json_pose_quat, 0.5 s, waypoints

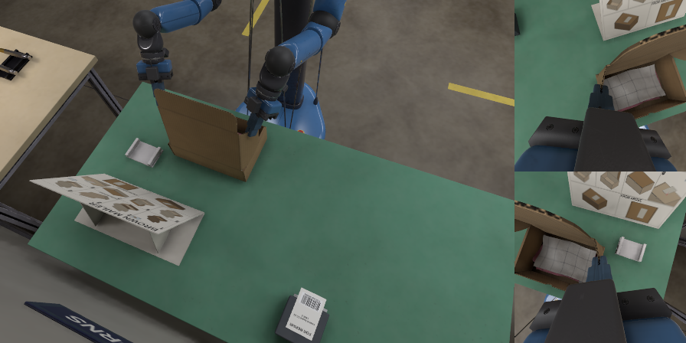R 599 -204 1045, 52 19 -83, 43 -90 7, 2. L 603 112 1045, 52 -21 -83, -46 -88 -7, 2. Base. Camera 1056 360 1850, -38 -20 -90, -37 93 -5
{"right": {"position": [0.599, -0.204, 1.045], "rotation": [0.031, -0.931, -0.222, -0.289], "gripper": 0.002}, "left": {"position": [0.603, 0.112, 1.045], "rotation": [0.036, 0.927, -0.238, 0.289], "gripper": 0.002}, "base": [0.000, 0.000, 0.000]}

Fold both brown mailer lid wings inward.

{"right": {"position": [0.574, -0.188, 1.033], "rotation": [0.004, -0.933, -0.055, -0.355], "gripper": 0.004}, "left": {"position": [0.579, 0.097, 1.033], "rotation": [0.010, 0.932, -0.070, 0.355], "gripper": 0.004}}
